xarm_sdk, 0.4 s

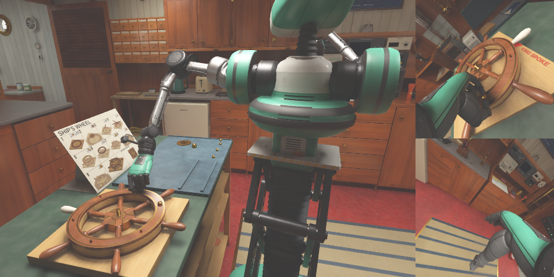R 596 14 471, 0 0 -100, 100 0 0, 96, tips 15 -12 123, 21 106 124, 4 106 125, -13 107 122, -28 104 102. L -269 505 71, -1 -2 -100, 98 21 -1, 4, tips 17 -33 106, 18 -59 108, 7 -45 63, -10 -43 56, -22 -41 51. Base. Camera -876 -70 558, 85 40 -34, 42 -91 -2
right.set_servo_cartesian([595.8, 13.9, 471.0, -179.8, 0.0, 90.0])
right.set_gripper_position(850)
right.move_thumb(14.9, -12.0, 123.1)
right.move_index(21.1, 105.6, 124.2)
right.move_middle(3.9, 106.3, 125.3)
right.move_ring(-12.6, 106.7, 121.6)
right.move_little(-28.2, 104.4, 102.2)
left.set_servo_cartesian([-269.1, 504.6, 71.3, -179.4, 1.1, 102.0])
left.set_gripper_position(32)
left.move_thumb(17.3, -33.3, 106.0)
left.move_index(18.2, -59.1, 107.6)
left.move_middle(6.8, -44.7, 62.6)
left.move_ring(-9.8, -42.6, 55.9)
left.move_little(-21.7, -41.4, 51.3)
base.move(0.0, 0.0, 0.0)

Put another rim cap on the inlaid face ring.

left.set_servo_cartesian([-268.5, 505.3, 67.5, -179.4, 1.1, 102.0])
left.set_gripper_position(0)
left.move_thumb(17.0, -37.3, 104.0)
left.move_index(19.3, -52.5, 104.2)
left.move_middle(6.8, -44.2, 63.2)
left.move_ring(-9.9, -42.8, 55.5)
left.move_little(-21.2, -41.0, 51.7)
